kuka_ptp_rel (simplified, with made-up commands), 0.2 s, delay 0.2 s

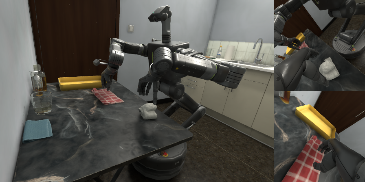R joints 108 -11 -103 62 88 -115 157, 523 33 812, 0 0 -100, 3 -100 0, 45, tips 15 17 124, 21 77 125, 4 77 126, -13 78 121, -28 79 109. L joints 80 76 -61 102 123 -90 -75, 408 340 848, 0 0 -100, 20 98 0, 96, tips 15 10 124, 21 -104 125, 4 -104 125, -13 -104 122, -27 -100 105. Torso joints 156. Base. Camera 805 872 1103, -49 -81 -33, -87 49 8

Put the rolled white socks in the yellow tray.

R: PTP_REL {A1 -1.45, A2 -0.12, A3 -0.67, A4 -0.13, A5 -0.85, A6 0.98, A7 0.38}
L: PTP_REL {A1 -2.76, A2 0.44, A3 -0.94, A4 0.40, A5 -1.03, A6 2.77, A7 -2.10}
